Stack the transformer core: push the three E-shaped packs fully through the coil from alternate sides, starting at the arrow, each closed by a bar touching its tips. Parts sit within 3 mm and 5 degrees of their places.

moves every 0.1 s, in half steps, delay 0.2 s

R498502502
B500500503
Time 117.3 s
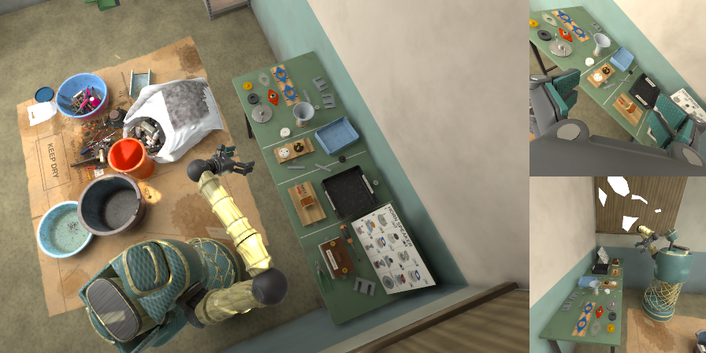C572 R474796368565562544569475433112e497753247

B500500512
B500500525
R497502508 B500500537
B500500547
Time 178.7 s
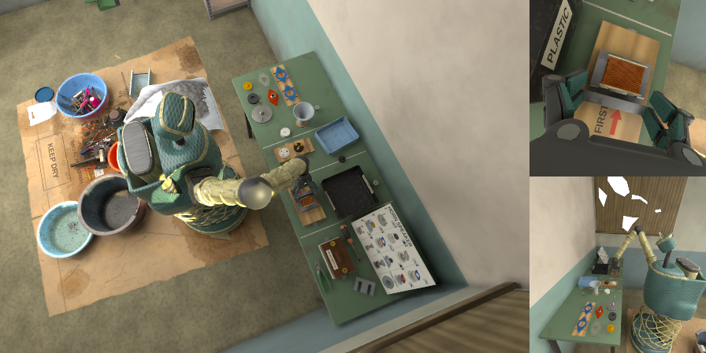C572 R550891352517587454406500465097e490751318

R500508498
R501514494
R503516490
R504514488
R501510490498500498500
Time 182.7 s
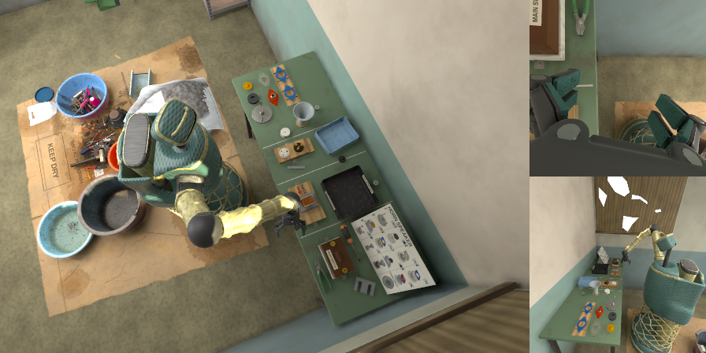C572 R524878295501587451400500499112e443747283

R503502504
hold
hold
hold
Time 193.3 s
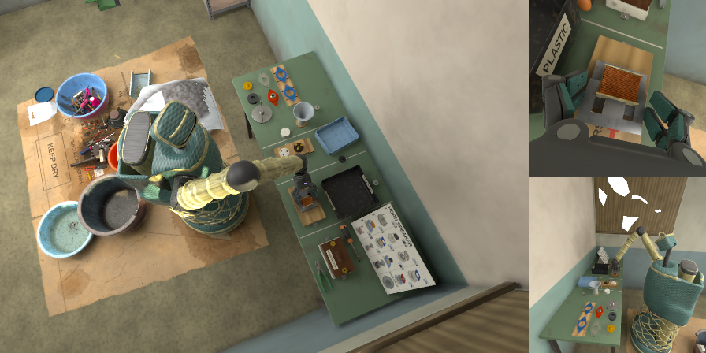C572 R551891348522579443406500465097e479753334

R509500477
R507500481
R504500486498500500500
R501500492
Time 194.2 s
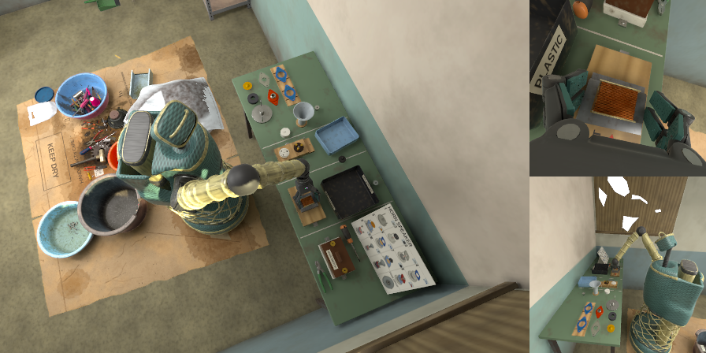C572 R553891343522579443406500465097e479754330

hold
hold
R500502502
hold
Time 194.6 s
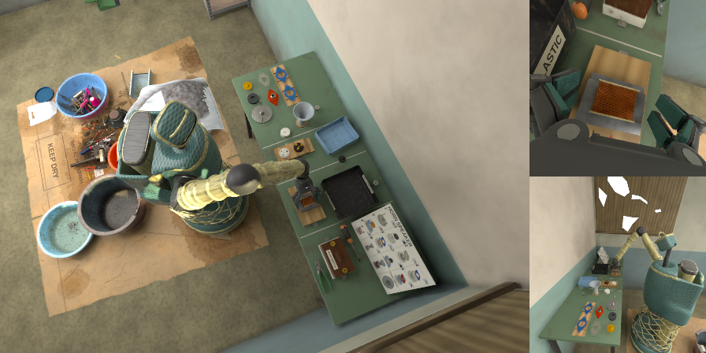C572 R553891342522579442406500465112e479754331

hold
hold
R500492502
R499480506502500500500
R495468522504504501500
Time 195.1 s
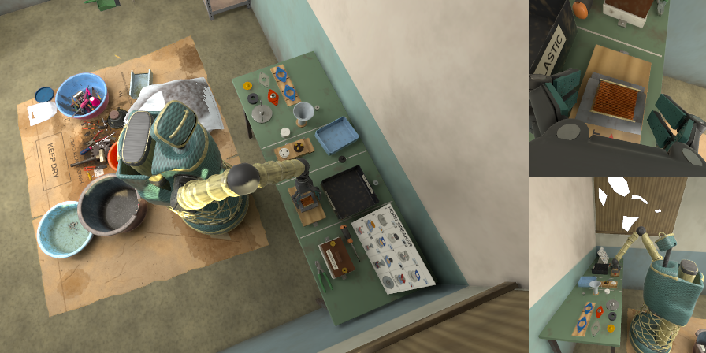C572 R553891343522579442406500465112e479754331

R489464539506508503500
R484470560508512503500
R478478574512516504500
R477488586514518504500
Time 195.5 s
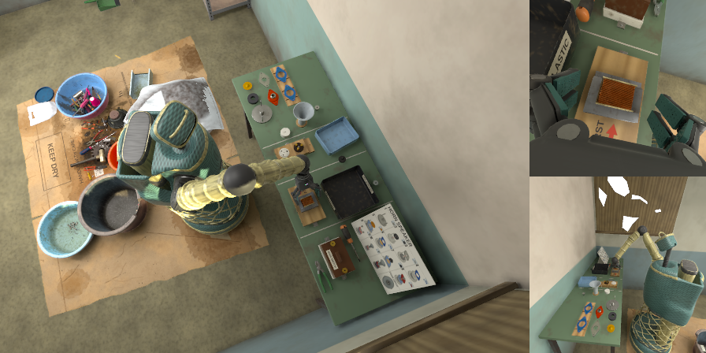C572 R551884349519581444405500469112e476751331

R474496591516520504500
R476504594516520504500
R476510592516518504500
R477516586514518504500
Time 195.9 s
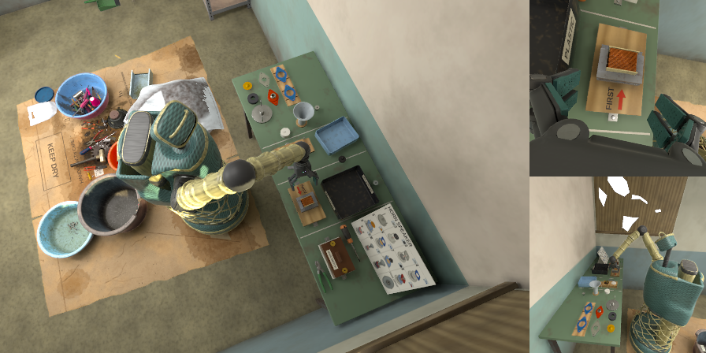C572 R546881368510587451402501482112e477752336

R478520576512516502500
R482526562512512502500
R486532547510510501500
R492534531506506501500
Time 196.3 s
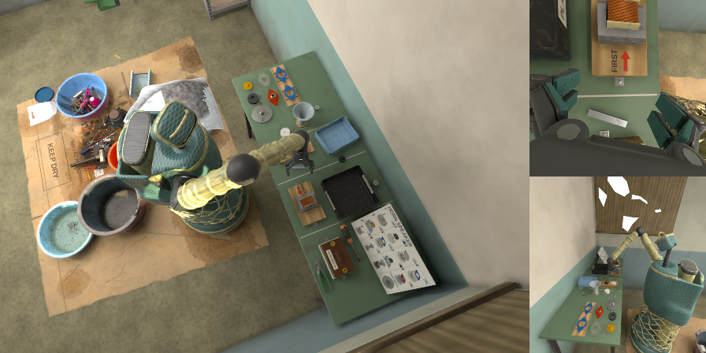C572 R542884384503591458400500493112e480754341

R495532520504504501500
R497524510
R498516502
hold
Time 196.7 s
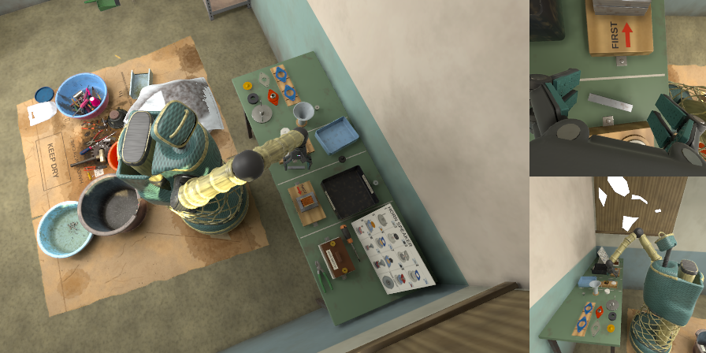C572 R540890392500593462400500499112e484757345

R500504500
hold
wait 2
R500510500500500500495
R502520500
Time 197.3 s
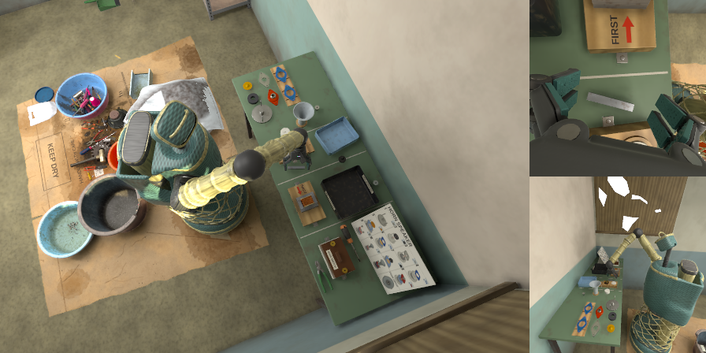C572 R540892392500593463400500499112e484758345

R504534501
R504544501500502500500
R502542500
R500534500
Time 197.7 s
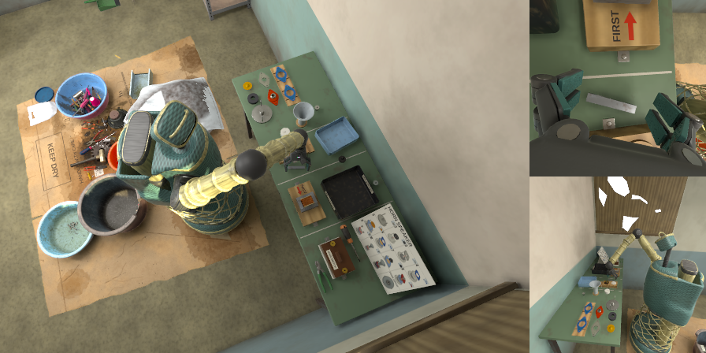C572 R540896392500593463400500499107e486760347

R498522502
R500514502
R500508500
hold
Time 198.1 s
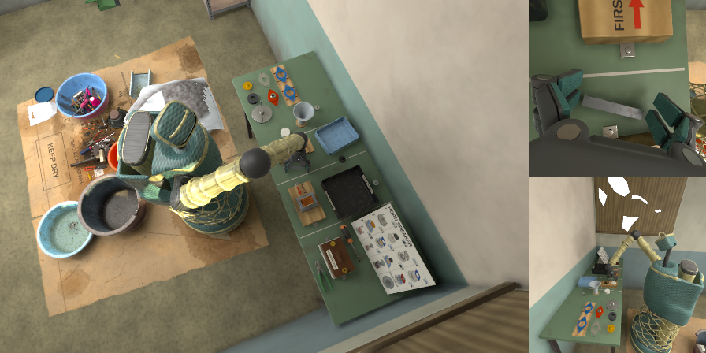C572 R540904392500593463400500500107e490763349

hold
hold
R500502500500500500476
hold
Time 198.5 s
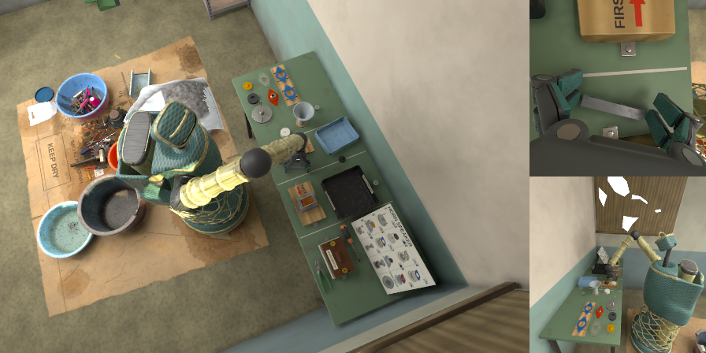C572 R540904392500593463400500500107e490763350

hold
hold
hold
hold
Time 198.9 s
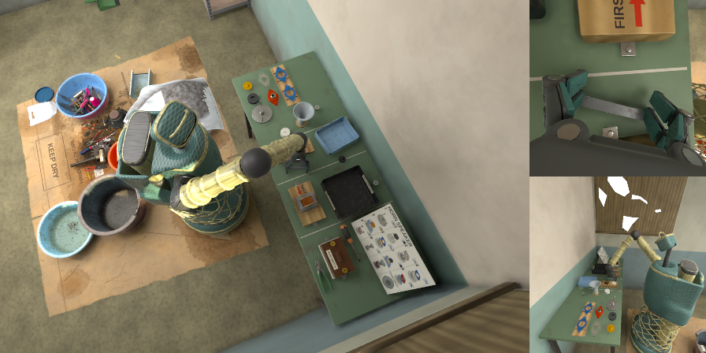C572 R540904392500593463400500500097e490763350

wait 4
R500504500
hold
hold
R500492500
R500478500
R500456500
R500438500
R500426500
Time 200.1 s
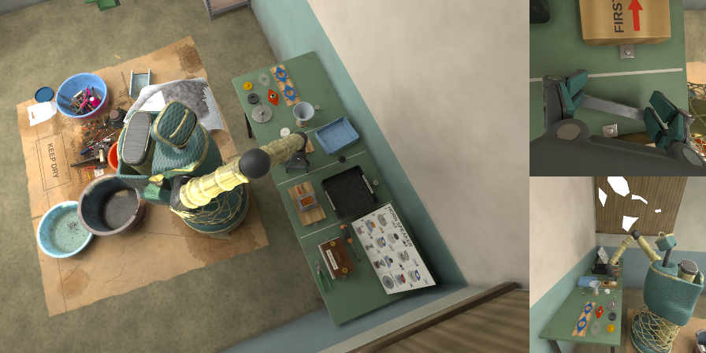C572 R540901392500593463400500500097e489762349

R502424496500498500500
R507434481500496500500
R511448463500494500500
R518470438500490500500
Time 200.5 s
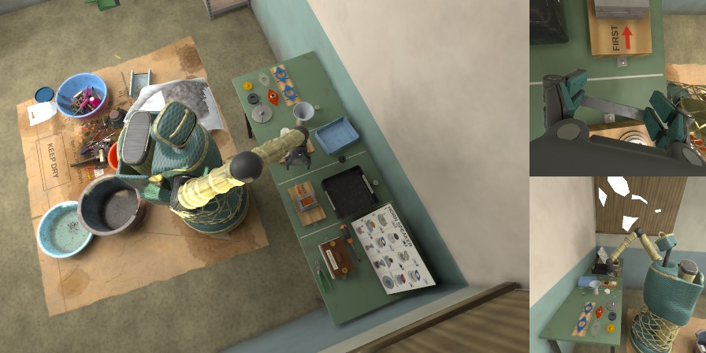C572 R541883390501593463400500498097e480754341

R525488415498488500500
R529500403498486500500
R529502399500484500500
R529502399500482500500
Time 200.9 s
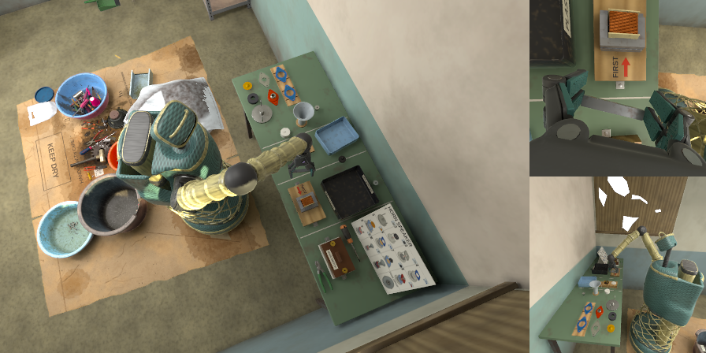C572 R545879376504593463400500491097e477752331

R529502397500482500500
R531502399498484500500
R529502399498484500500
R528504405500484498500
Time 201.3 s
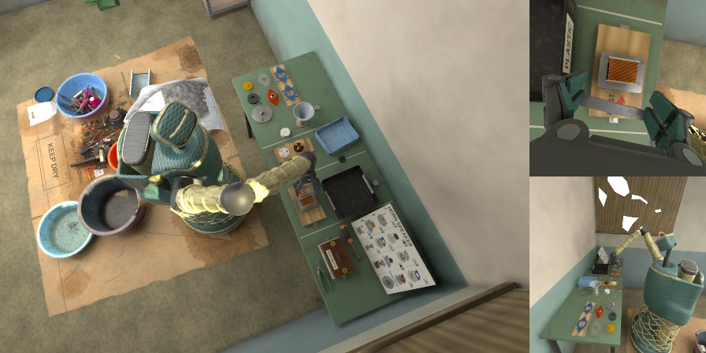C572 R552879350509593464403500476097e474754309

R525508415500486498500
R519520434500490500500
R514534455498492500500
R509540477
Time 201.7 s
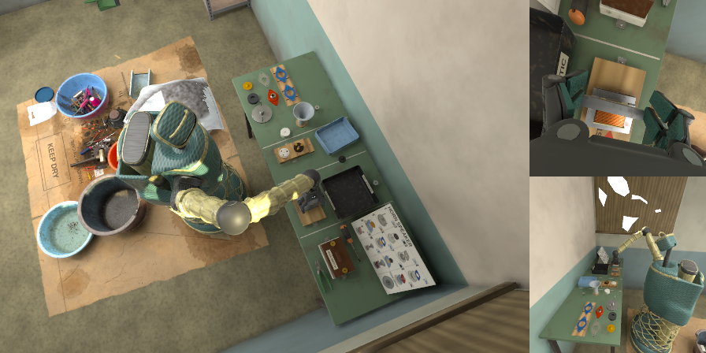C572 R557881331512593466406500467097e471757295

R503538492
R500528500
R498516500
R498508500
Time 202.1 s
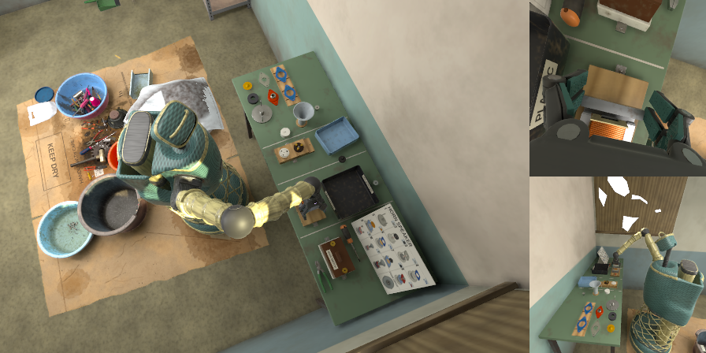C572 R559888328513593465406500465097e475760295

R499504504
hold
hold
hold
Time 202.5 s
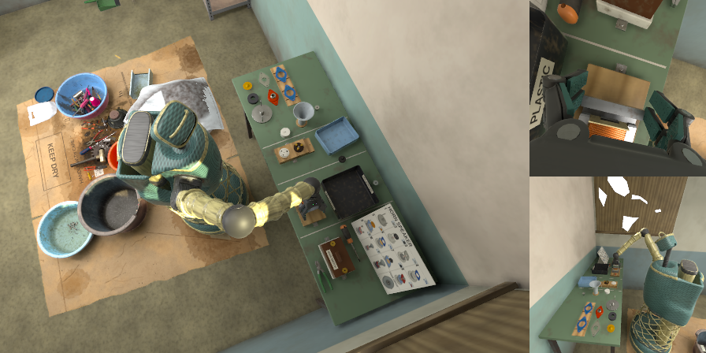C572 R559889328513593465406500465097e475760295

hold
R498506504
R495512509
R494516513
R494514513500500498500
R494510511
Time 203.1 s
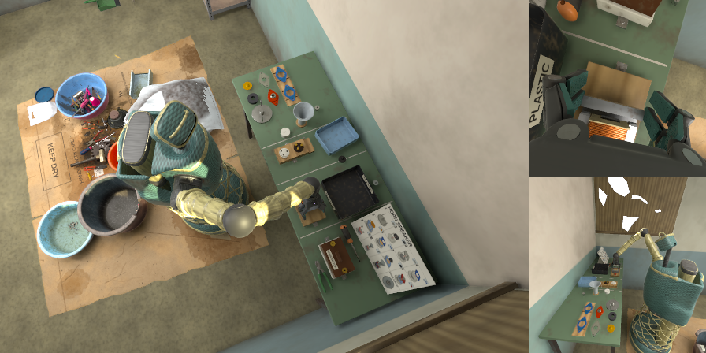C572 R558890329513593465406500465097e476761296

R497504508
R499502506
R500502502
hold
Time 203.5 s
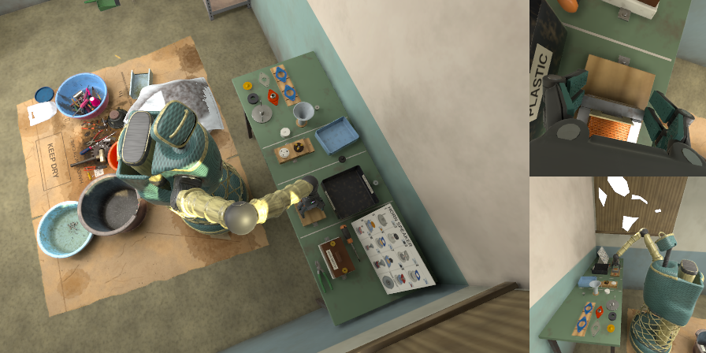C572 R557893331514592465406501465097e477761298

hold
R500502502
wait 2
R500502502500500500515
hold
R500502500
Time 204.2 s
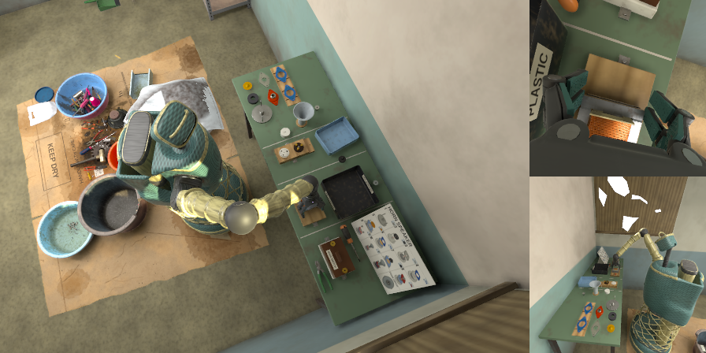C572 R557893332514593465406501465097e477761298

hold
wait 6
R500500502
hold
hold
